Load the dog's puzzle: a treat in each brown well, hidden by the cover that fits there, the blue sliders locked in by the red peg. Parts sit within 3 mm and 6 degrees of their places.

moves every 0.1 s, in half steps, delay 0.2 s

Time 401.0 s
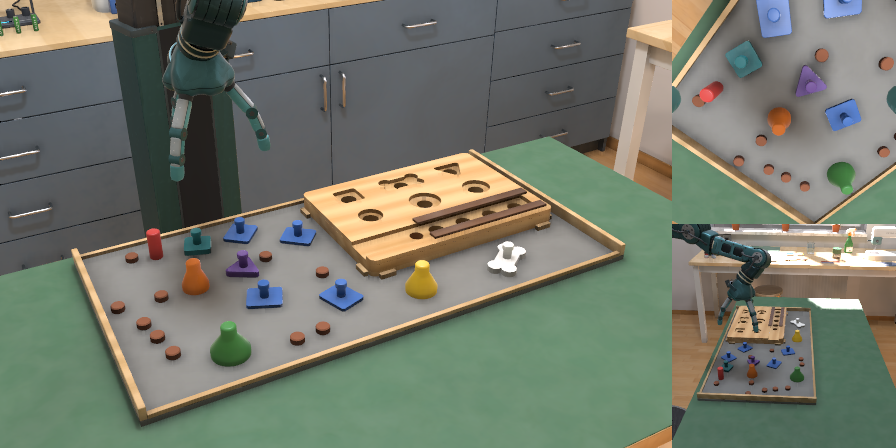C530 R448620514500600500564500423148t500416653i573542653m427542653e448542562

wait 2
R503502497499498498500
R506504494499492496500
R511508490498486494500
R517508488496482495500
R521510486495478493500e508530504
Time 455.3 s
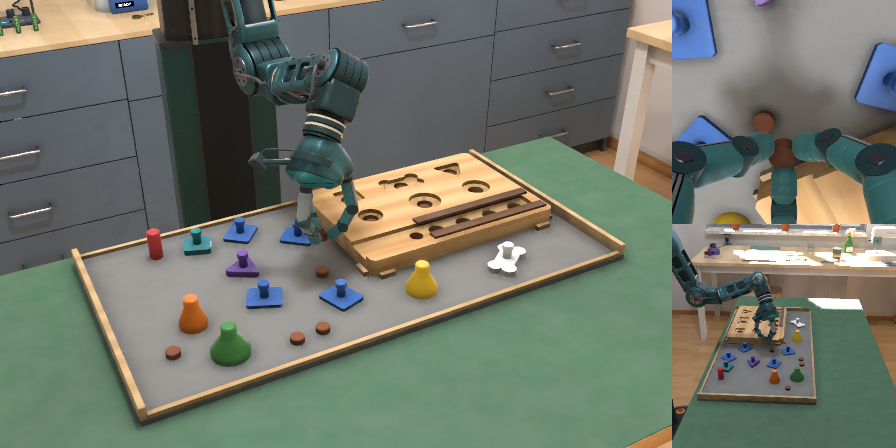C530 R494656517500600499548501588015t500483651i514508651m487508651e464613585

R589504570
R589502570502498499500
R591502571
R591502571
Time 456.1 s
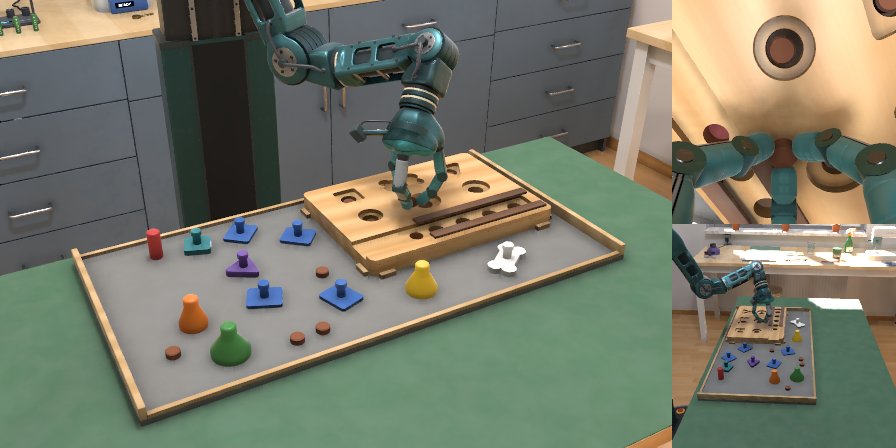C530 R532658546500600499548501588015t500483651i514508651m487508651e482609592

R589502570i489492494m511492494
R584504568i489492494m511492494
R577508560i489492494m511492494
R556514544i489492494m511492494
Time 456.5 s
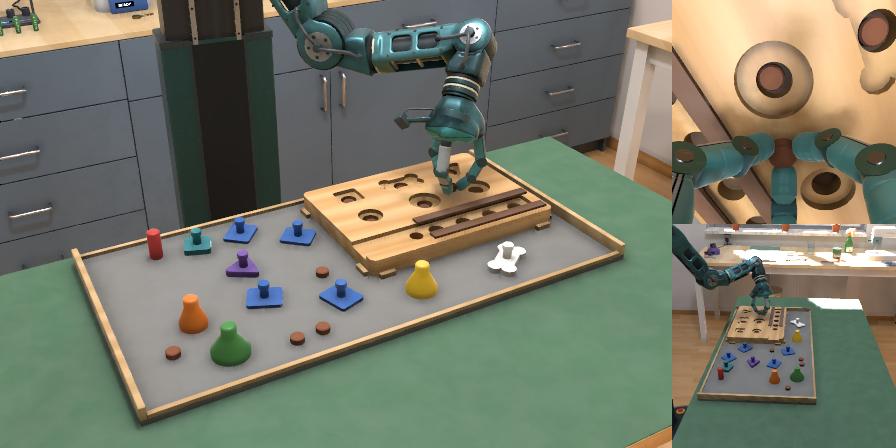C530 R550658560500600499547501588015t500483651i514508651m487508651e495602595

R533516526i489492494m510492494
R515512512i489492494m510492494
Ri489492494m510492494
Ri489492494m510492494
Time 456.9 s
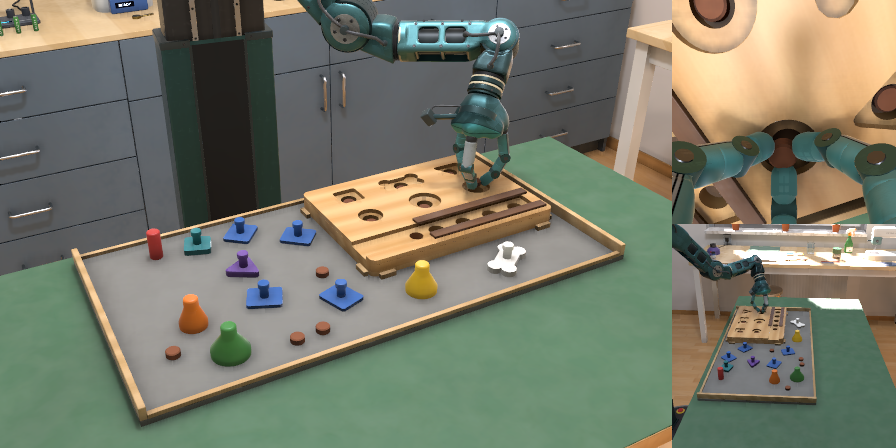C530 R558661567500600499547501588015t500483651i514508651m487508651e503597597

Ri489492494m510492494
R500500500500498500500i489492494m510492494
R499500503i489492494m510492494
Ri490492494m510492494
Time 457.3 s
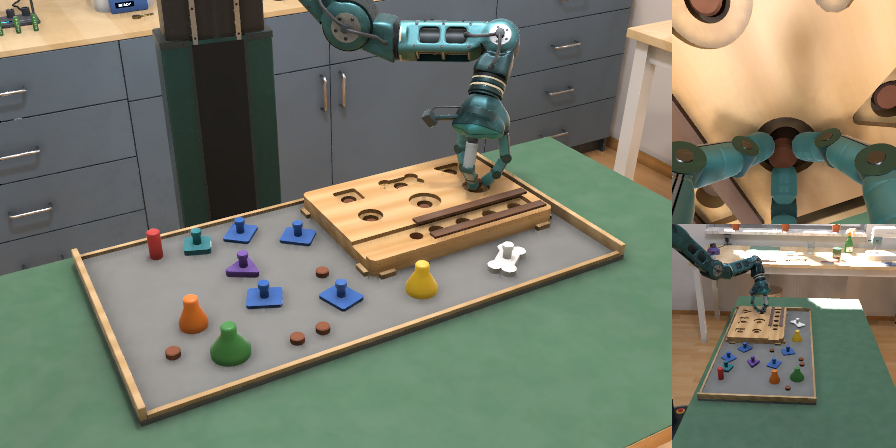C530 R559661567500600500547500589015t500483651i514508651m487508651e502597597

Ri490492494m510492494
Ri490492494m510492494
Ri490492494m510492494
Ri490492494m510492494
Rt500507498i492494496m508494496
Rt500502499i497498499m503498499
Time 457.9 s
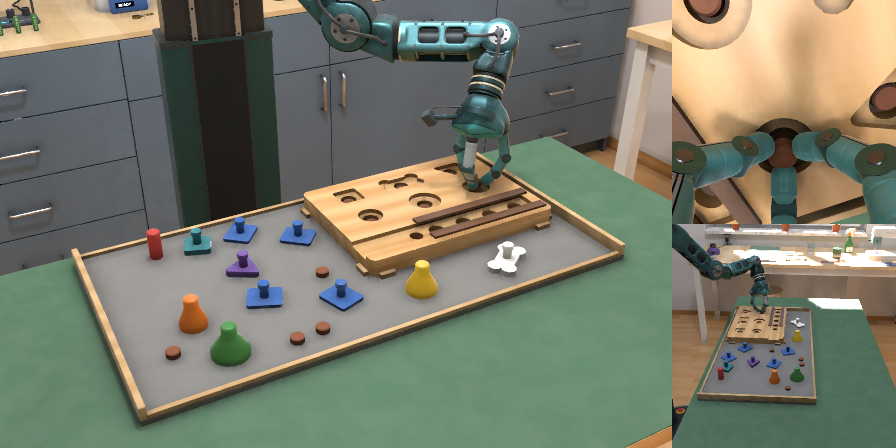C530 R558661567500600500546500589015t500483651i514508651m487508651e502597597

Rt500499500i501500500m499500500
hold
Rt500498499i501501499m499501499
Ri501501500m499501500
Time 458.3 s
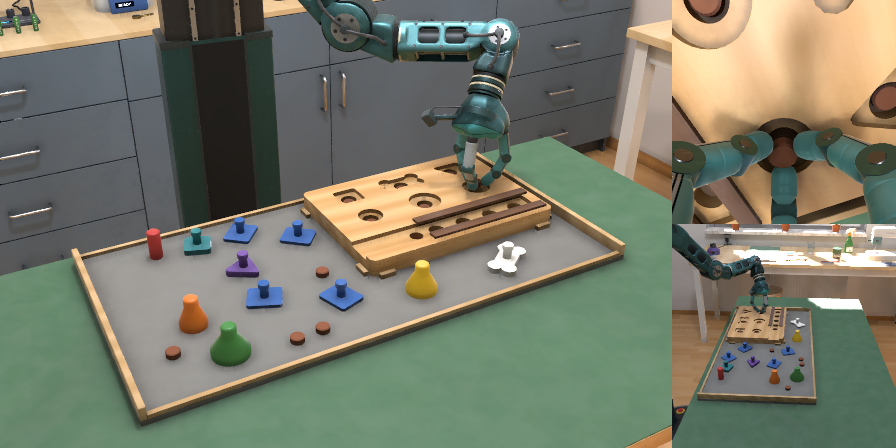C530 R558661567500600500546500589019t500482652i515509652m485509652e502597597

Rm499501500
Rt500499500
R497498499t500499501i502501500m498501500
R488488490t500499501i503502500m497502500
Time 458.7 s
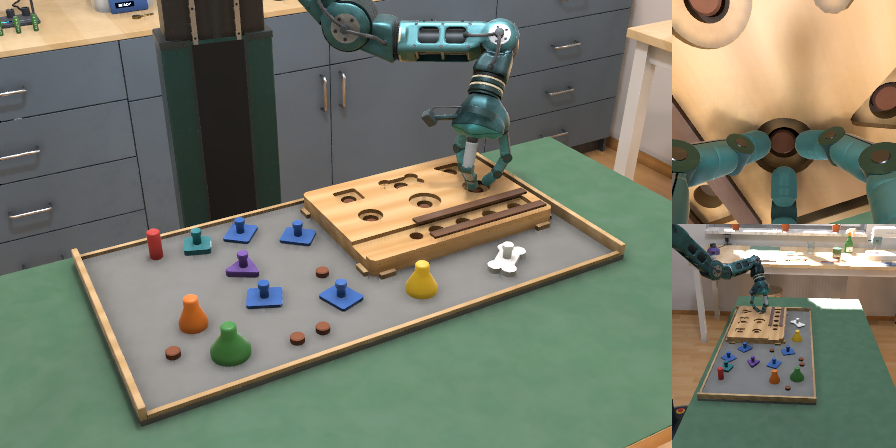C530 R558661567500600500546500589021t500480651i516509652m484509652e502597597

R472480476t500499501
R448482457t500499501m498501501
R427488439t500499501
R414492427
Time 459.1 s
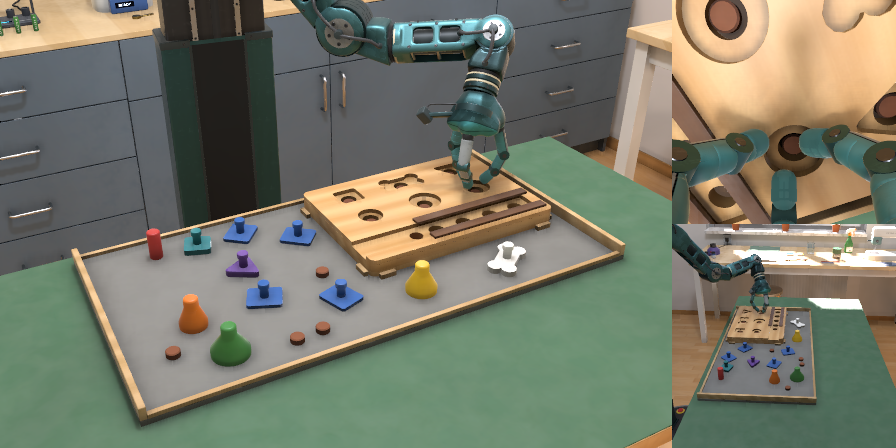C530 R553658563500600500546500589027t500479652i519511652m481511652e497601596

R413494423
R411496424
R412496426
R411496424
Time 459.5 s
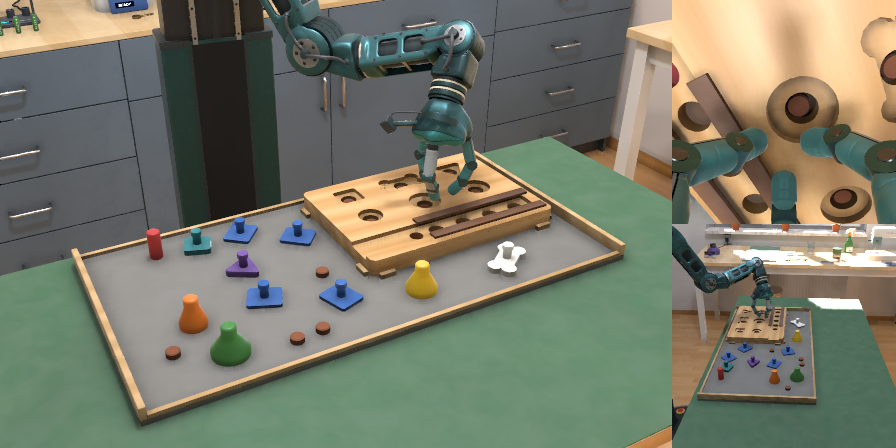C530 R535657547500600500546500589028t500478653i519511652m481511653e484608591

R413494423
R413494423
R413494423
R411496424
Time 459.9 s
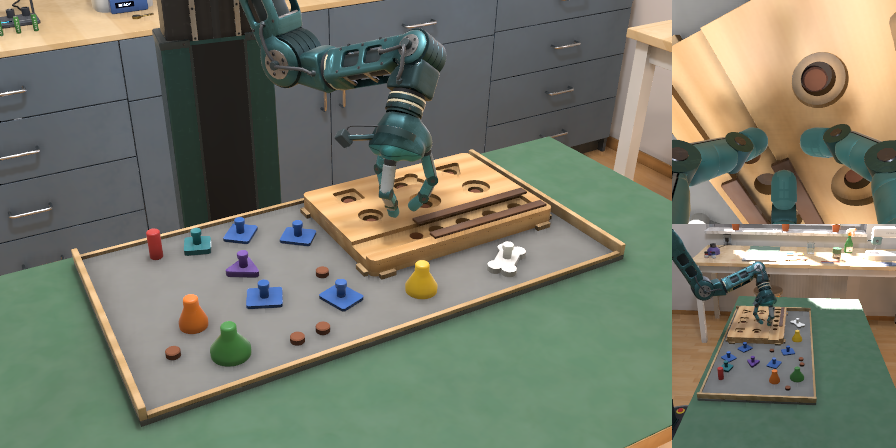C530 R515655530500600500546500589028t500478653i519511652m481511653e474611587

R411494424
R417496428
R423496434
R441496449
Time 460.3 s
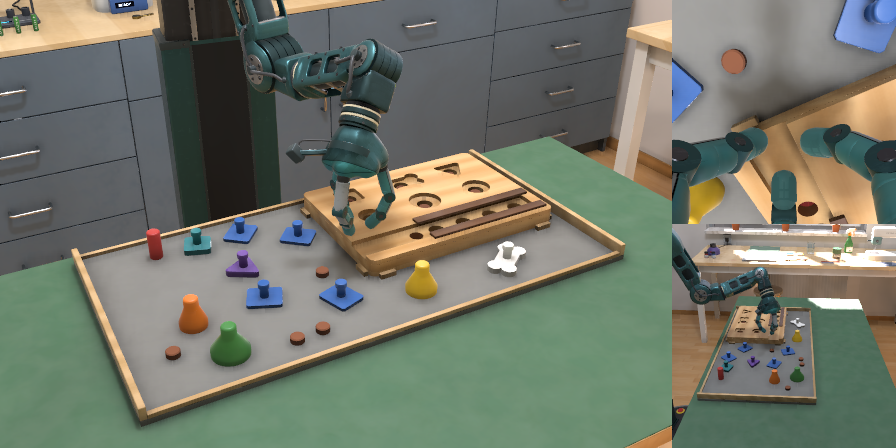C530 R499655516500600500546500589028t500478653i519511652m481511653e467612583

R460496466
R481498481
hold
hold
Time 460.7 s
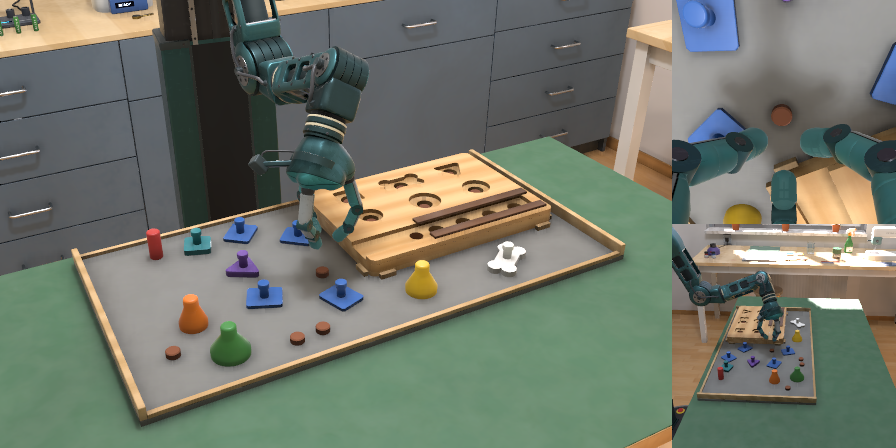C530 R489654508500600500546500589028t500478653i519511652m481511653e465611579

hold
hold
hold
R500510500e500510500
R500526500e500526500
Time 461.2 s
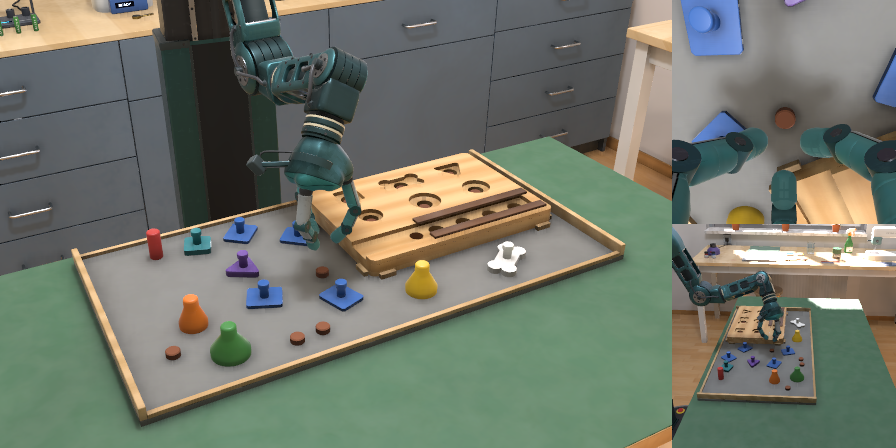C530 R490654508500600500546500589028t500478653i519511652m481511653e465611579

R500542500e500540500
R500544500e500544500
R500538500e500540500
R500522500e500526500
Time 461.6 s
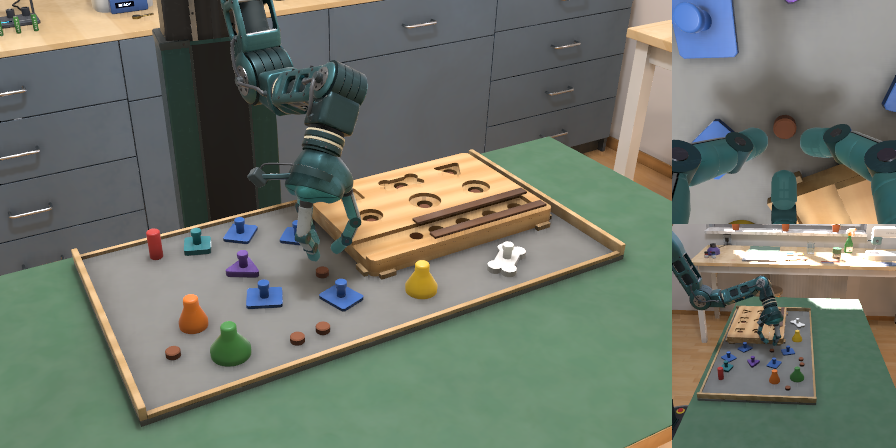C530 R490661508500600500546500589028t500478653i519511652m481511653e465618579

hold
hold
hold
hold
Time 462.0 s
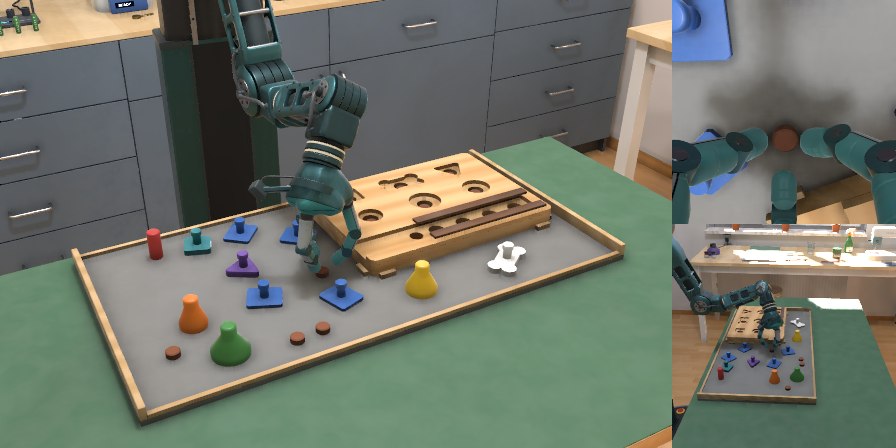C530 R490664508500600500546500589028t500478653i519511652m481511653e465621579

R498512501
R498524501
R500528500
R500524500
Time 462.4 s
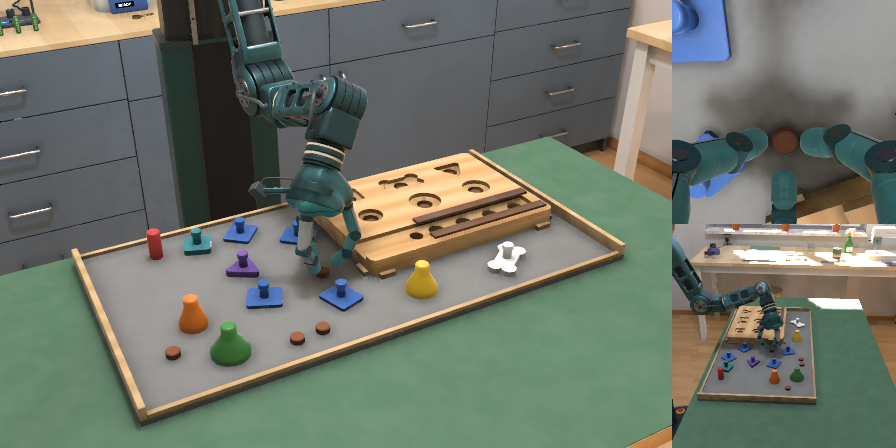C530 R489666508500600500546500589028t500478653i519511652m481511653e464621580

R500514500
hold
hold
Rt500505500i497498501m504498500
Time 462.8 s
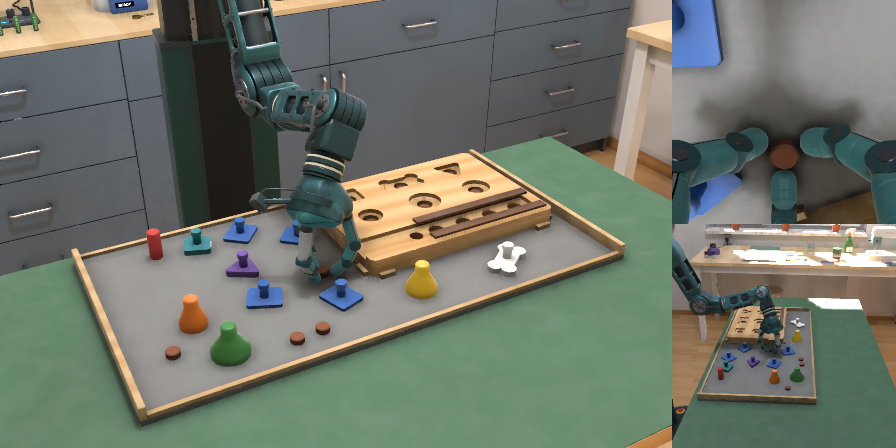C530 R489669508500600500546500589028t500478653i519511652m481511652e464622580

hold
Rt500505500i496498500m504497500
Rt500505500i495497500m505497500
Rt500505500i495497500
Rt500503498i497498498m503498498
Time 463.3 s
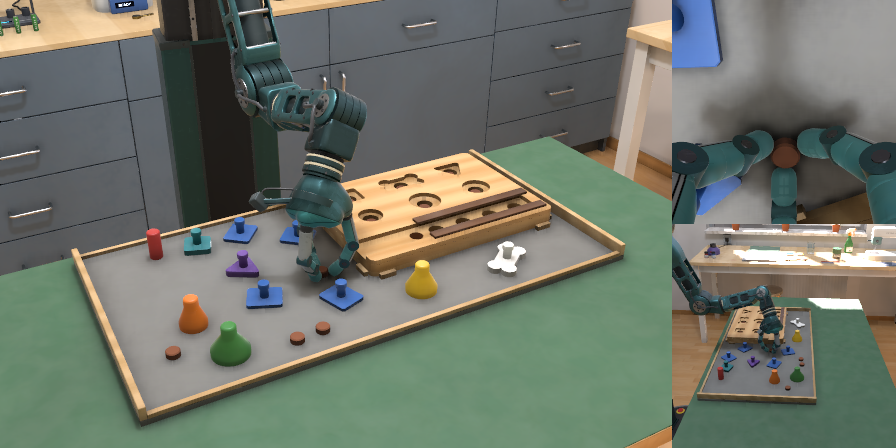C530 R489669508500600500546500589020t500483653i516510653m484509653e464622580

Rt500506496i492495495m508495495
Rt500510494i487492492m513492492
R503492501i486492492m514492492
R508472504t500510495
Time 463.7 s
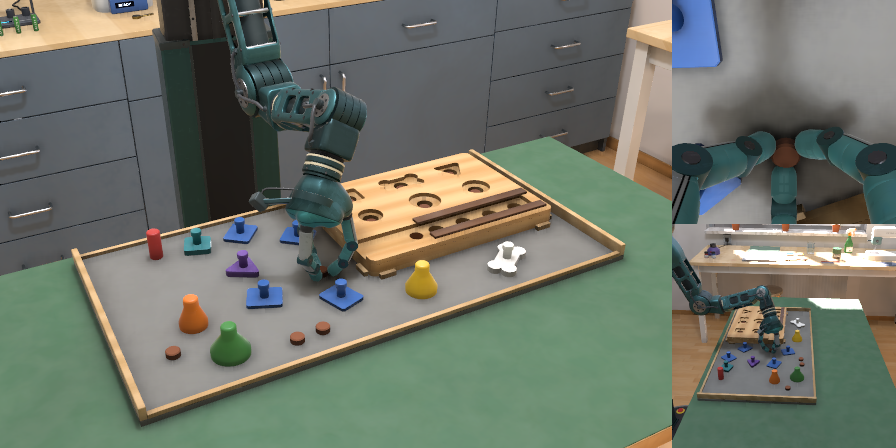C530 R489669508500600500546500589016t500485652i515509652m486508652e464622580

R524454513i487493493
R549446523
R573454538
R591466546
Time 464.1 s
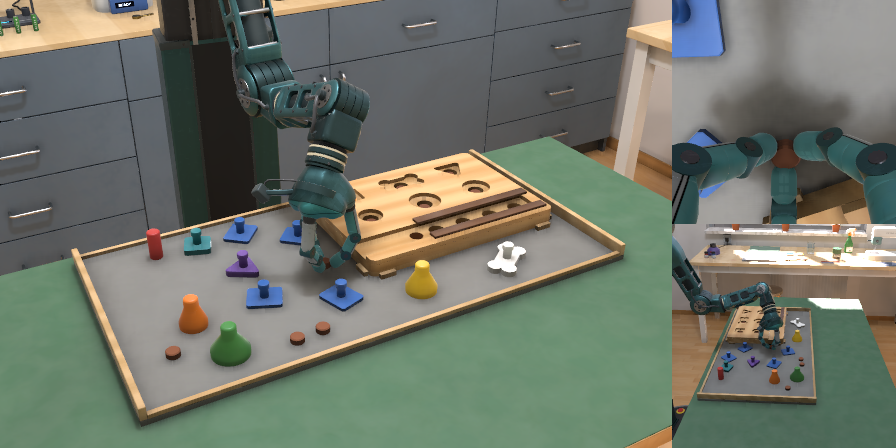C530 R493663510500600499546500589015t500485652i515508652m486508652e467621580

R599480550
R599492551
R599498551
R599500551
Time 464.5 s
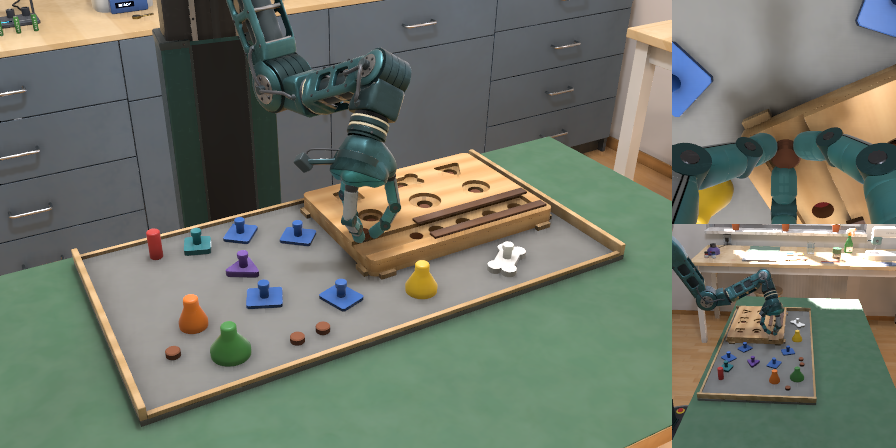C530 R511657519500600499546501589015t500485652i515508652m486508652e476618581

R601500551
R599500551
R599500551
R599500551
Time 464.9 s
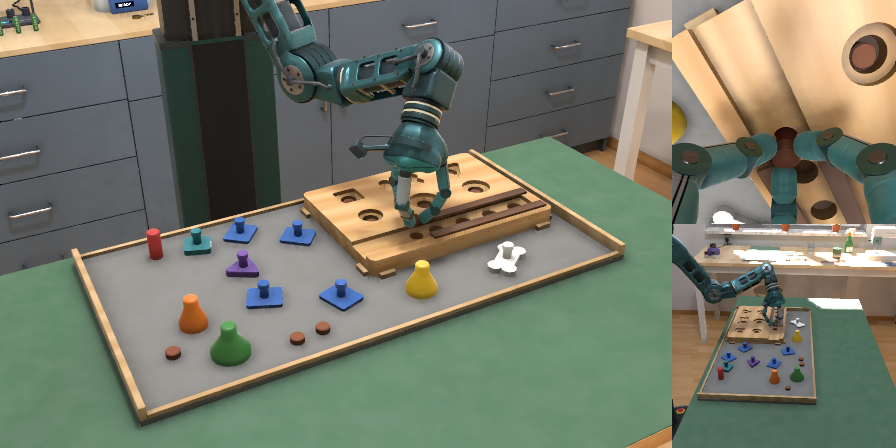C530 R532657530500600499546501589015t500485652i515508652m486508652e489613582

R597502550
R591504546
R573510538
R547516524
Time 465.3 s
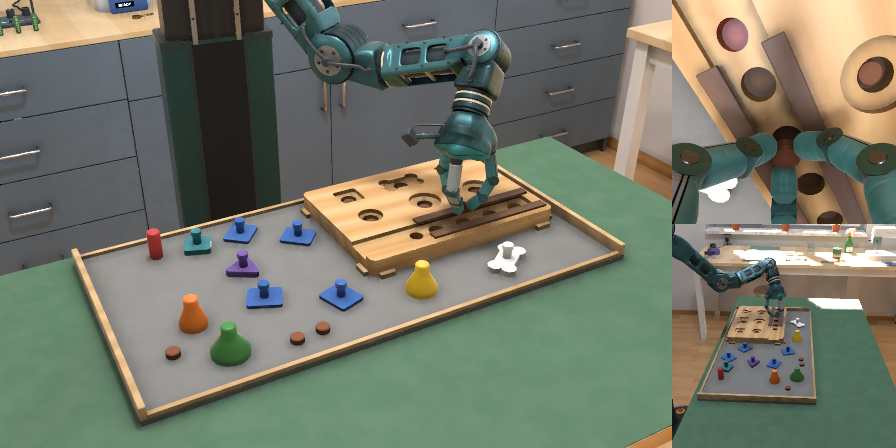C530 R552657540499600499546501589015t500485652i515508652m486508652e503603584

R523516511
R508508504
hold
hold
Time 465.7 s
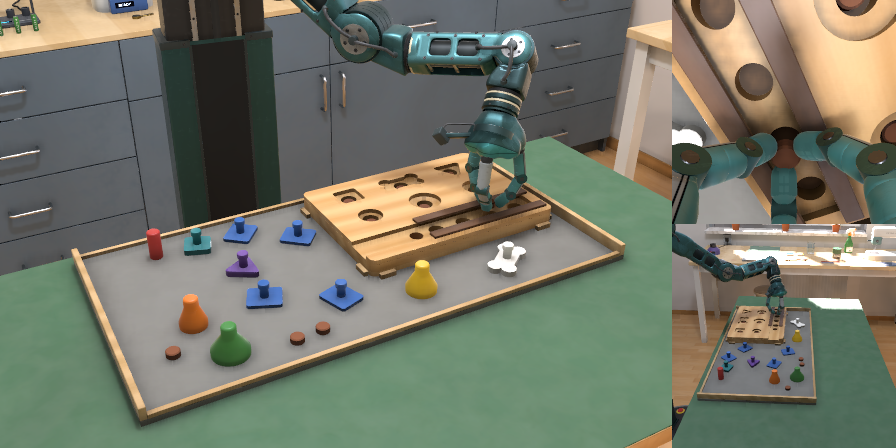C530 R561660545500600500546500589015t500485652i515508652m486508652e508598585

Rt500505498i493496497m507496497
Rt500501500i499500500m501500500
Rt500499500i501500500m499500500
Rt500498500i501501500m499501500
Rt500498499i502501499m499501499
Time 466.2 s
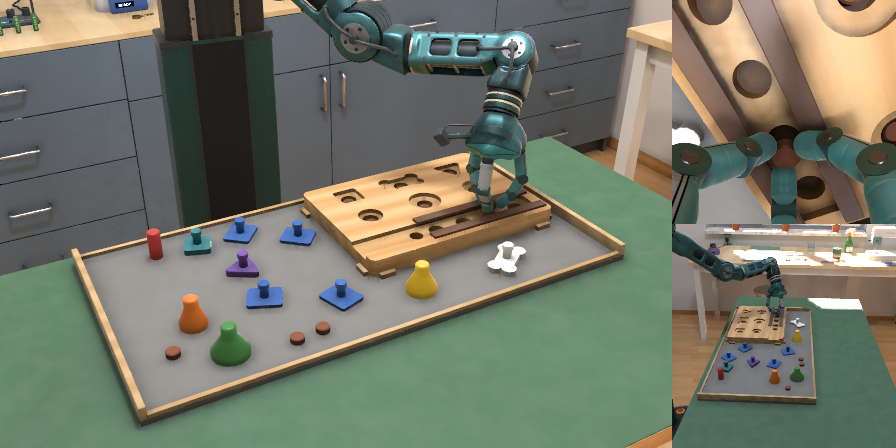C530 R561660545500600500546500589017t500484652i515509652m485509653e508598585

Rt500498499i502501499m498501499
Rt500497500i503502500m498501500
Rt500497500i502501500m498501500
R494494496t500497501i501501501
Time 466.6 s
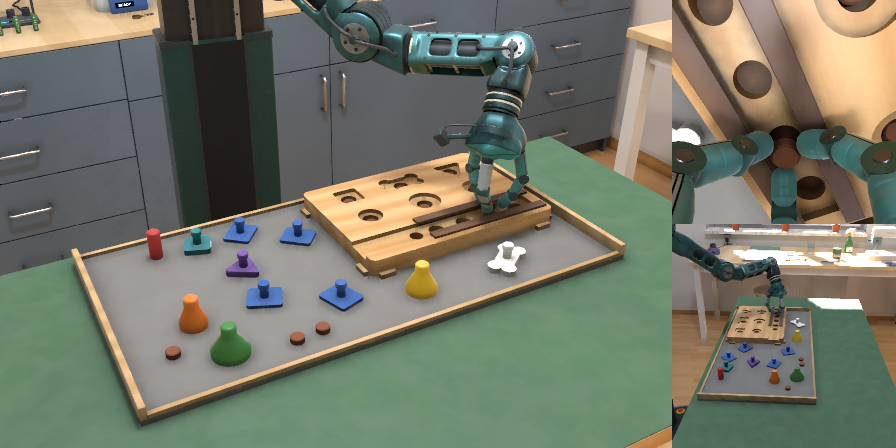C530 R561660545500600500546500589022t500482651i517510651m483510652e508598585

R486484486m498501501
R469480467
R449484448t500499500
R433490433
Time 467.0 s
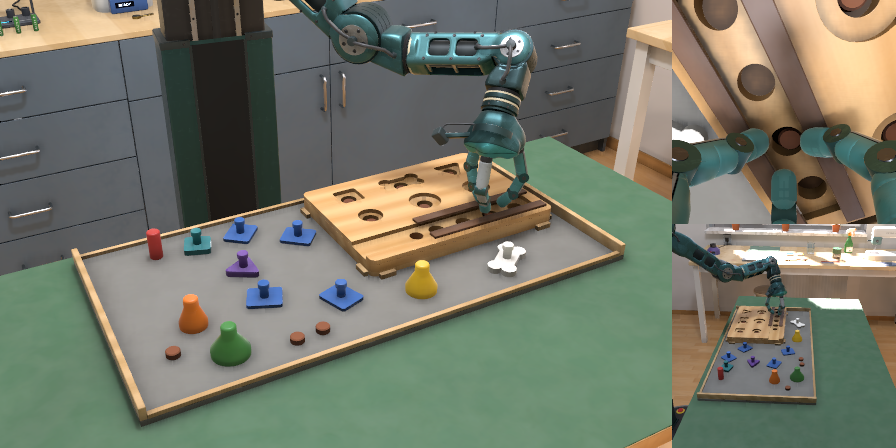C530 R559658543500600500546500589027t500478652i519511652m481511652e505600584

R427492426500498500500
R425494423
R425494423
R425494423
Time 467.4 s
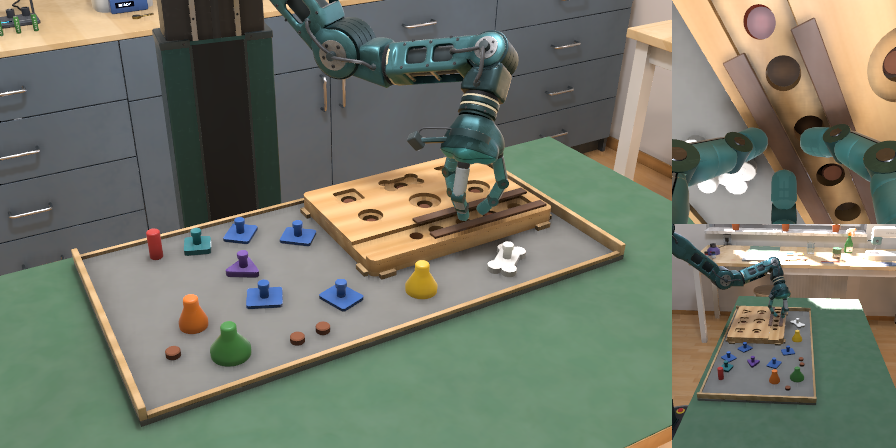C530 R546656529500600500545500589028t500478652i519511652m481511653e496606578

R424494423500498500500
R425494423
R425494423
R425496423
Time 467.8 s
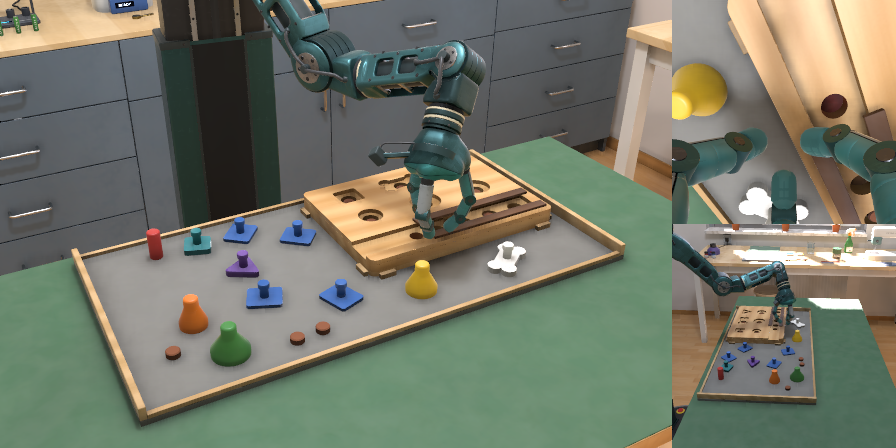C530 R530655513501600500544500590028t500478652i519511652m481511653e488608571

R425496423498498501500
R425498423
R423500421
R423506421
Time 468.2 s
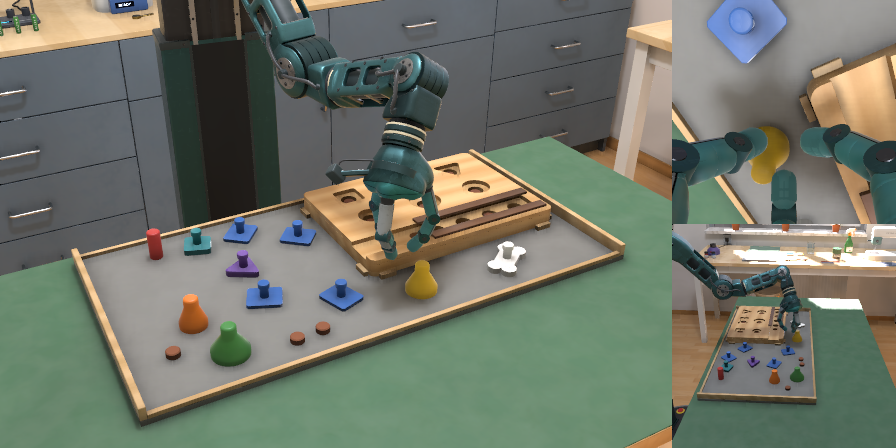C530 R515654497500600500544500590028t500478652i519511652m481511653e481607563

R425512423500498500500
R432520429
R439532437
R453538453
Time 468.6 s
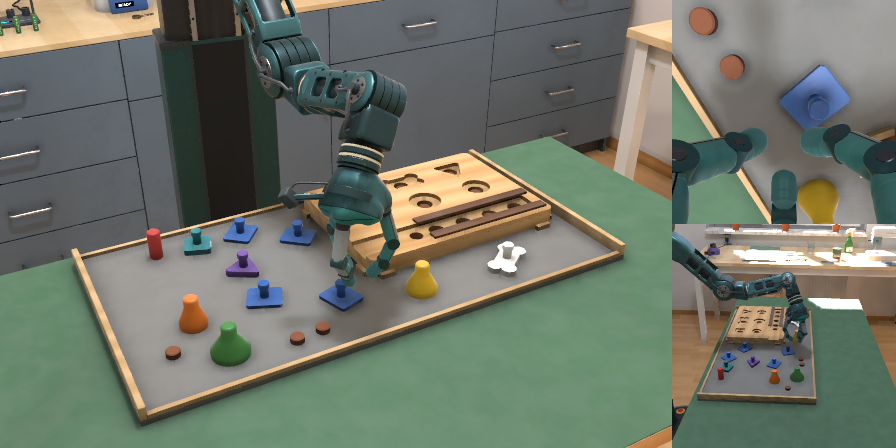C530 R499656481500600501543499590028t500478652i519511652m481511653e475602554

R473538472
R490528489
R497514499
hold
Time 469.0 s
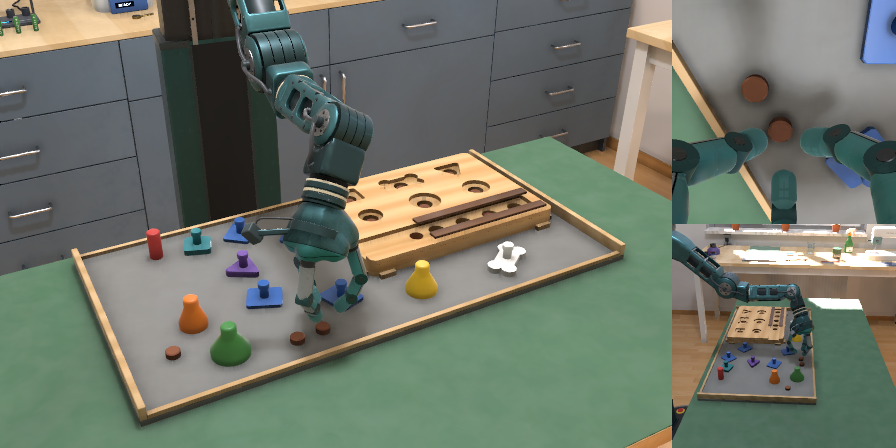C530 R490663473500600501543499590028t500478652i519511652m481511653e472598549

hold
R502512499
R502526499
R500530500
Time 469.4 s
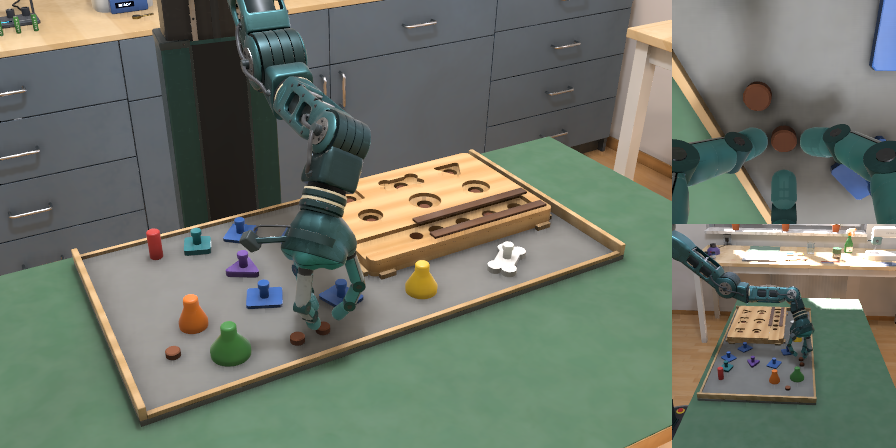C530 R490664472500600500543500590028t500478652i519511652m481511653e472598549

R500524500
R500512500
R500504500
hold
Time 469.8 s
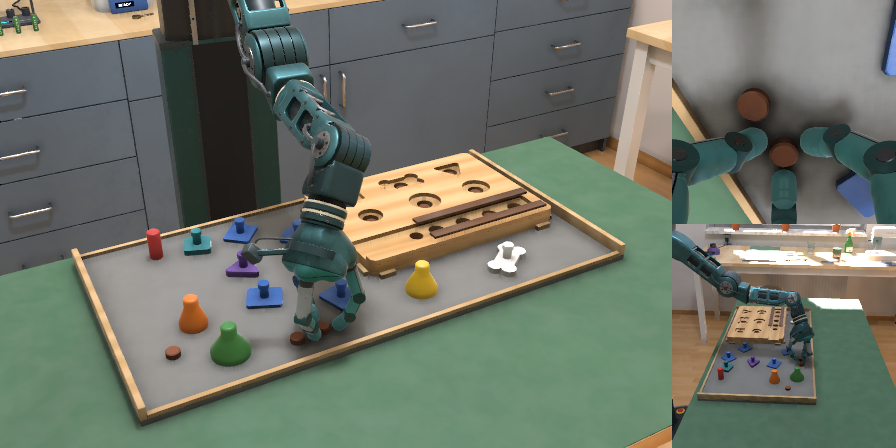C530 R490669472500600500543500590028t500478652i519511652m481511653e473597548

hold
Rt500505500i496498500m505497500
hold
Rt500505500i496498500
Rt500505500i496497500m505497500
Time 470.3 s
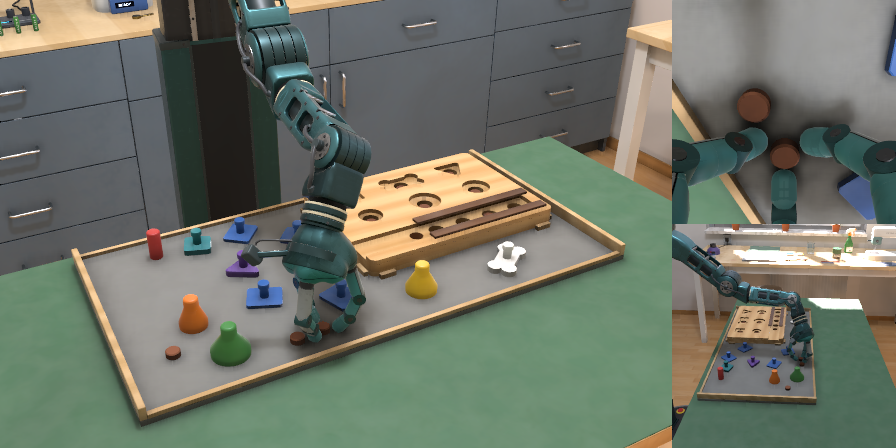C530 R490669472501600500543500590024t500480652i518510653m483510653e473597548

Rt500501500i499500500m501499500
Rt500504498i494497497m506496497
Rt500508496i489494494m511494494
Rt500511495i486492492m514492492
R501494502t500510495
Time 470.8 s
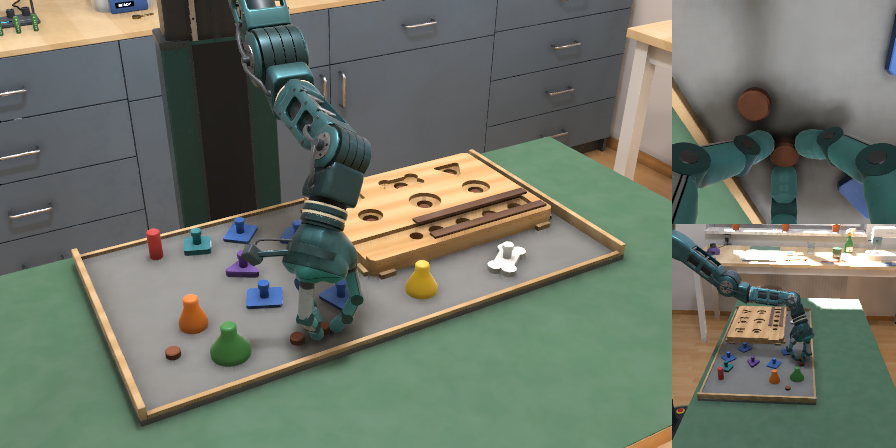C530 R490669472501600500543500590017t500483652i515509652m486508653e473597548

R505476507
R518456519
R536448540
R551452560
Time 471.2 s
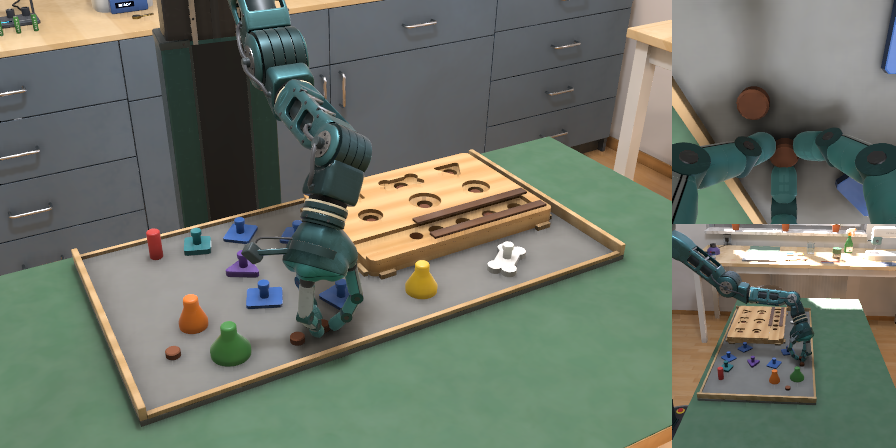C530 R491666473500600500543500590015t500484652i514508652m486508652e473600550

R562462573
R569474579
R572482582
R574488582
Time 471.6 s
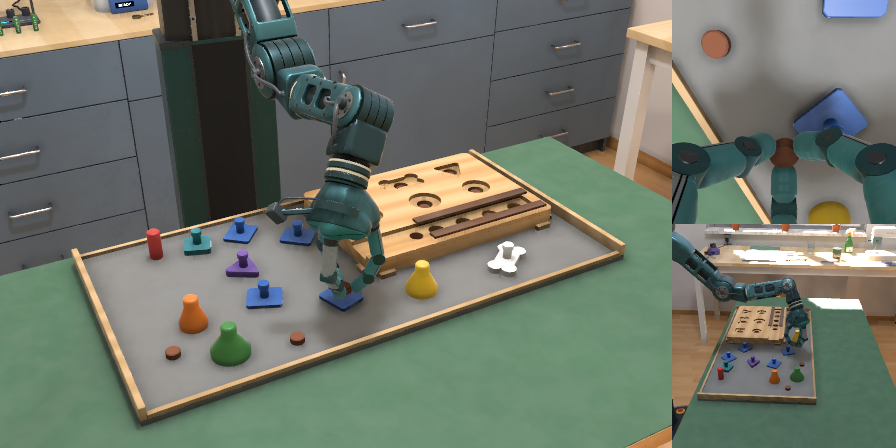C530 R502657486500600499543500590015t500484652i514508652m486508652e477607560

R574490582
R572494582
R572496582
R574500582
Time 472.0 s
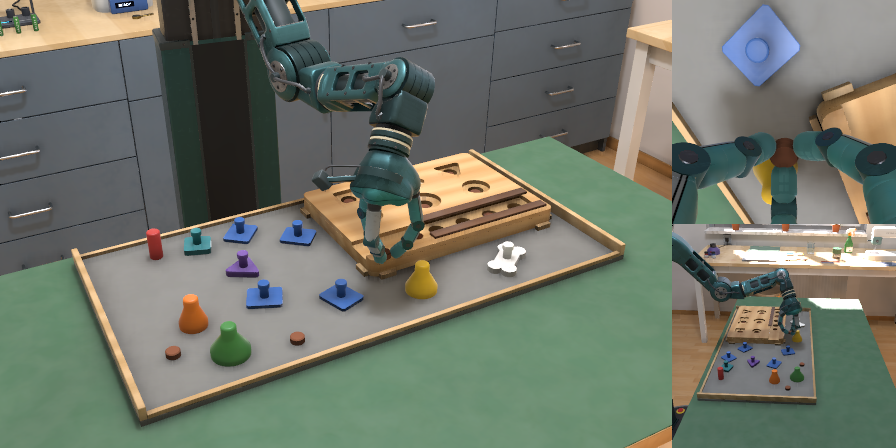C530 R519655505500600499543500590015t500484652i514508652m486508652e483610569

R574500582
R574502582
R572504582
R569508579
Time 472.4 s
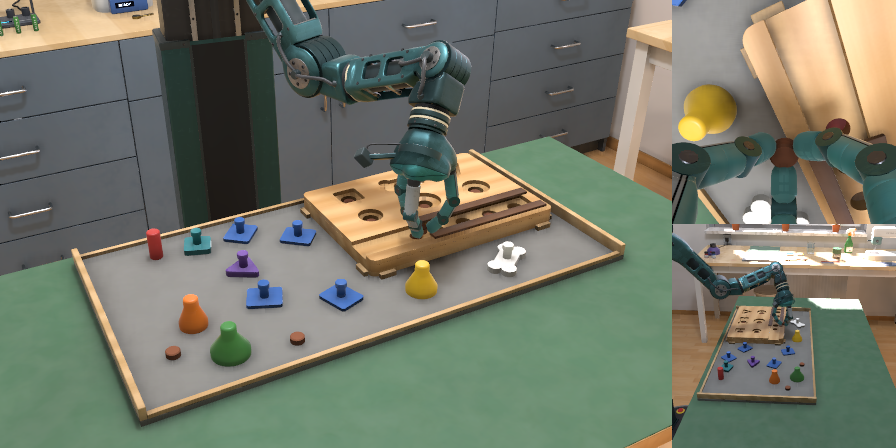C530 R532654520500600500543500590015t500484652i514508652m486508652e490610577

R564514573
R550520556
R532526535
R514522516
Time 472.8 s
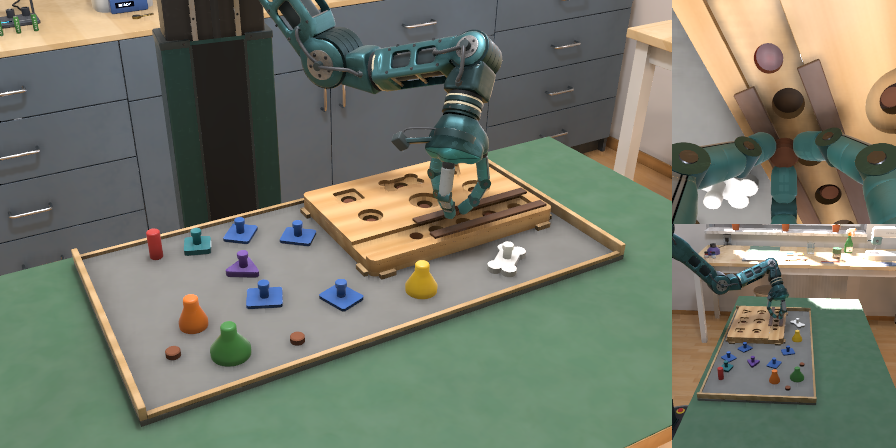C530 R547657537500600500543500590015t500484652i514508652m486508652e497608583

R506512504
hold
hold
hold
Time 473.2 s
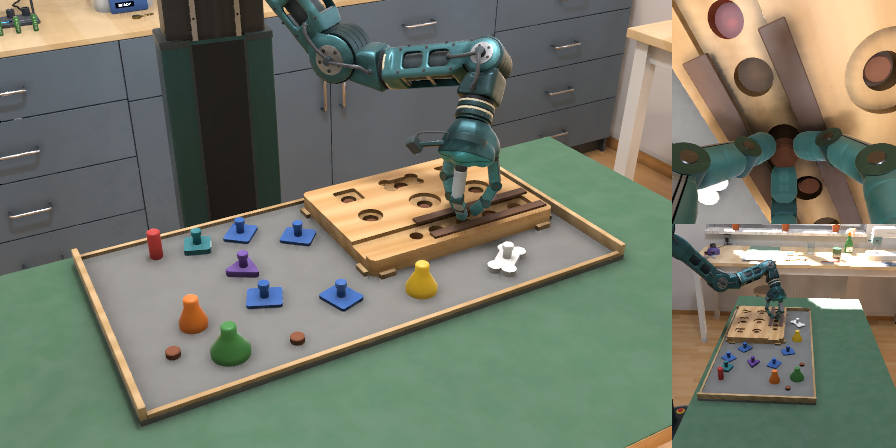C530 R549660539500600500543500590015t500484652i514508652m486508652e498607584

Rt500505498i494496497m507496497
Rt500501500i499500500m501500500
Rt500499500i501500500m499500500
Rt500498500i501501500m499501500
Rt500498499i502501499m498501499
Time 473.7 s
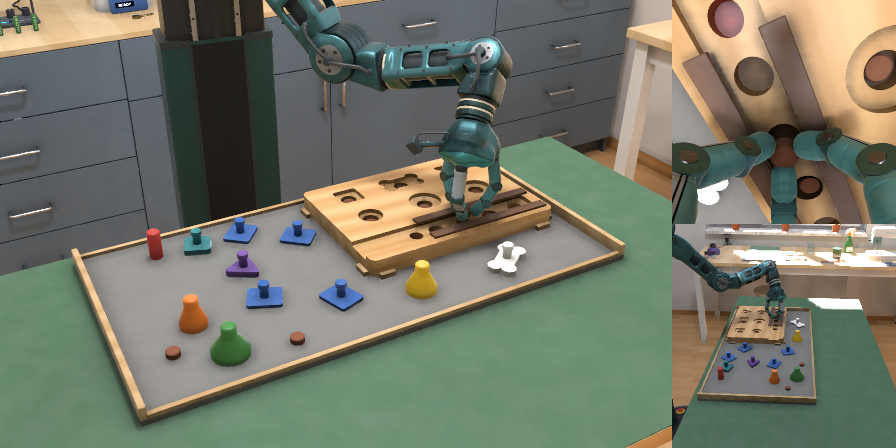C530 R549660539500600500543500590017t500483652i515509652m486508653e498607584

Rt500498499i503501499m498501499
Rt500497500i503502500m498501500
Rm497502500
R492494495500498500500
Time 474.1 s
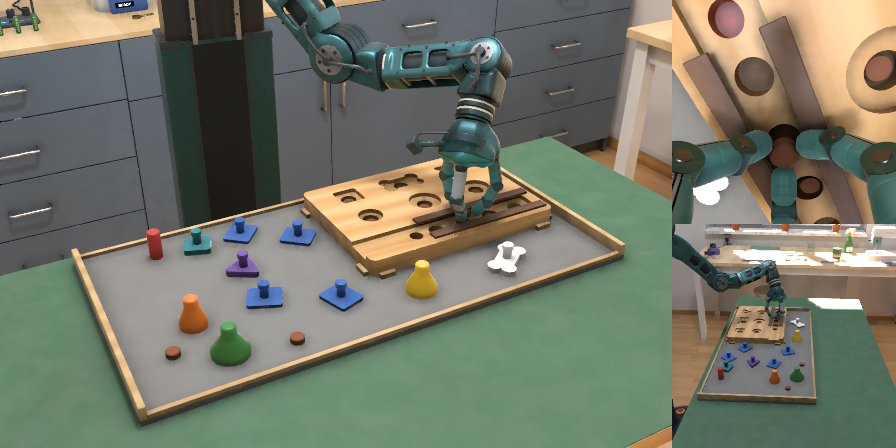C530 R549660539500600500543500590022t500481652i517510651m484510652e498607584

R480484486t500498501
R459478470500498500500
R434482453500498500500t500499500
R414490439500496500500
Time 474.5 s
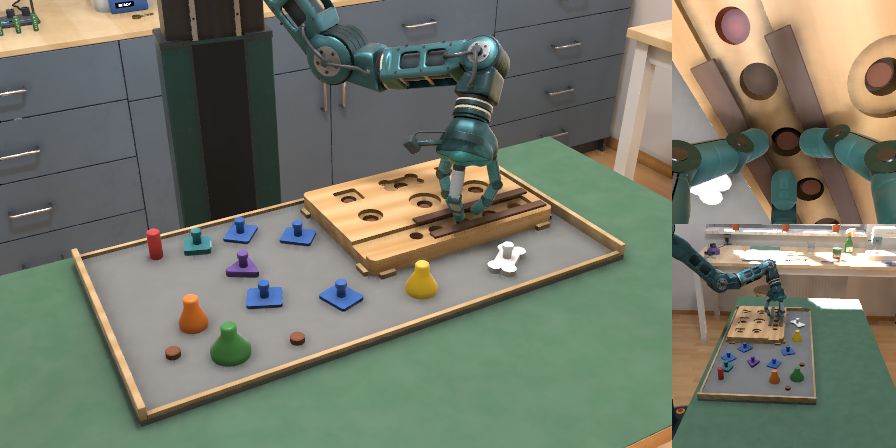C530 R547658537500600500542500591027t500478652i519511652m481511652e495609583

R405494432500496500500
R405496430500496500500
R405496430498496501500
R405494430499496503500
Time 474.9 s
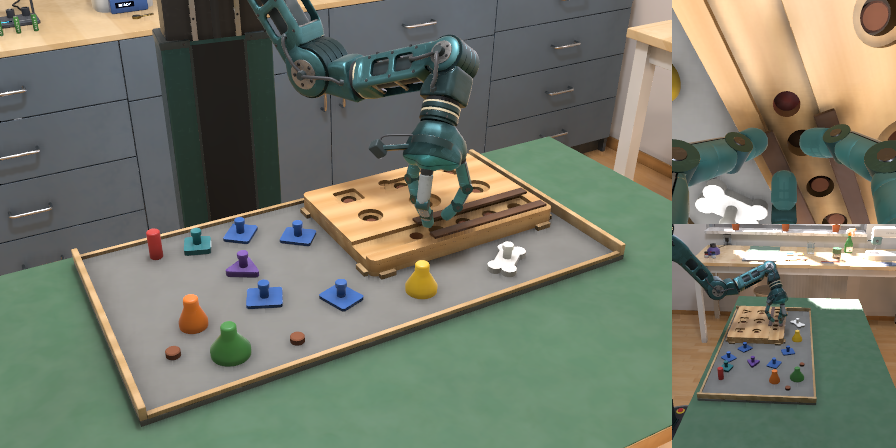C530 R529656524501600500540499592028t500478652i519511652m481511652e484614579

R405494432501496502500
R405494430500496500500
R403496431498496501500
R403496431498496501500
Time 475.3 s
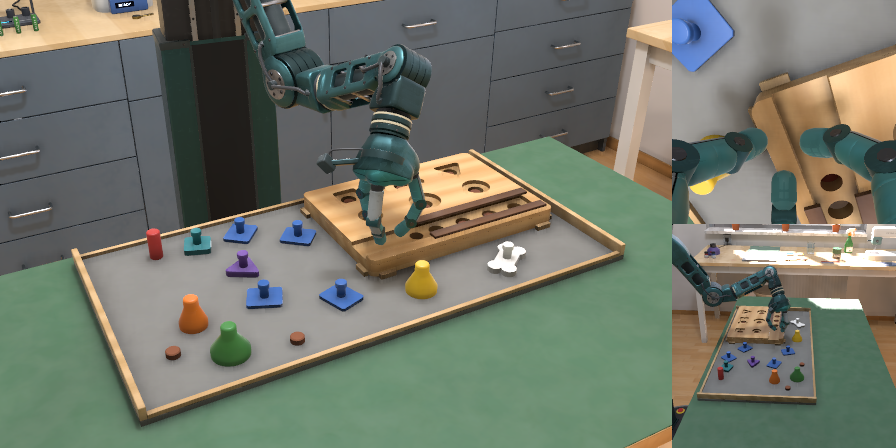C530 R510655510500600501537499593028t500478652i519511652m481511652e474616574

R405496432500496500500
R405494432500496500500
R405494430498496501500
R405494430498496501500
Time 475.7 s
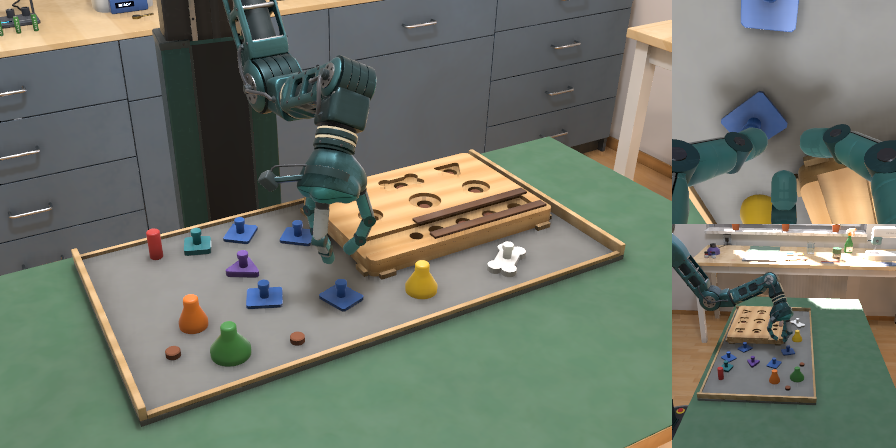C530 R490654496500600501534499594028t500478652i519511652m481511652e466615568

R405494432498496501500
R405494432498496501500
R405496430498496501500
R405500430500496500500
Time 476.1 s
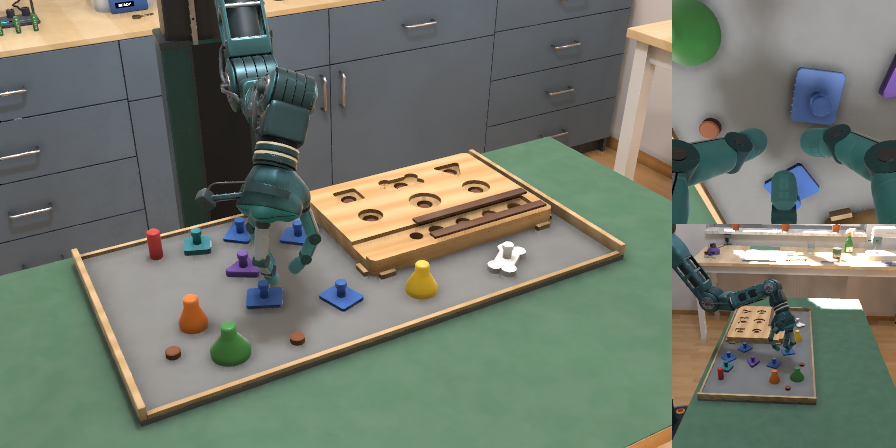C530 R470653482500600500531500595028t500478652i519511652m481511652e459611559

R405506432500496500500
R411520436498496501500
R420538444498496501500
R442546457498496501500
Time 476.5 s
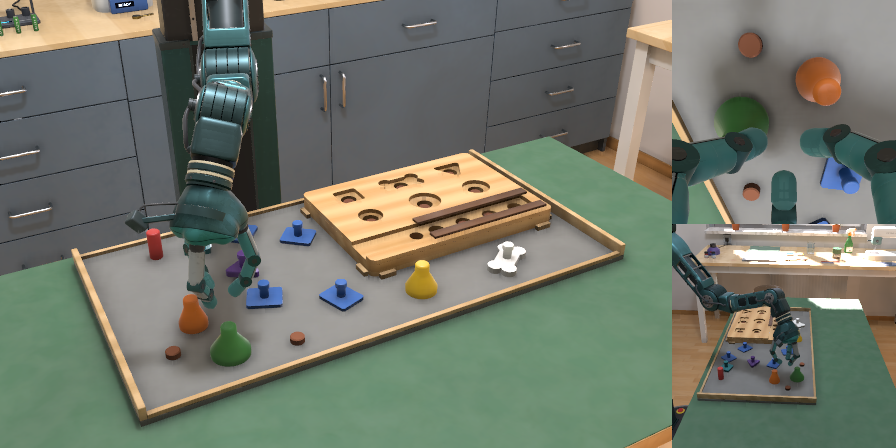C530 R450654467500600501528499596028t500478652i519511652m481511652e450603548

R468546475
R488536491
R499520498
hold
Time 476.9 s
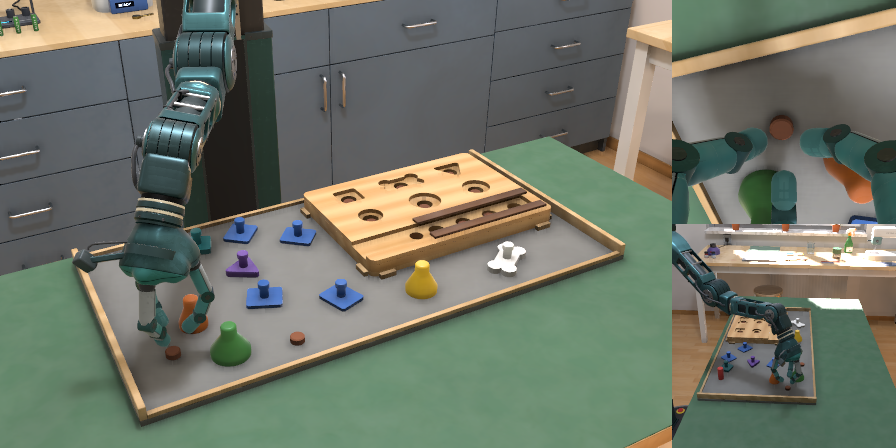C530 R439663460500600501526499596028t500478652i519511652m481511652e445596542

hold
hold
R500512500
R502522499
